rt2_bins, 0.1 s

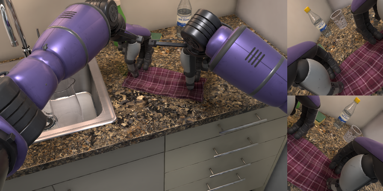R 898 -122 26, 0 0 -100, 89 -46 0, 30, tips 26 56 216, 42 114 219, 11 110 218, -17 72 107, -38 70 97. L 1018 57 27, -1 0 -100, -76 65 0, 27, tips 27 -58 217, 41 -114 219, 11 -108 218, -17 -72 105, -38 -71 95. Camera 113 202 713, 73 -13 -67, -21 -98 -4

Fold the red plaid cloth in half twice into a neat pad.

0 128 128 128 129 129 128 204 128 128 128 128 128 128 128 128 128 128 128 129 128 128 128 128 128 128 128 128 128 211 128 128 128 128 128 128 128 128 129 128 128 129 128 128 128
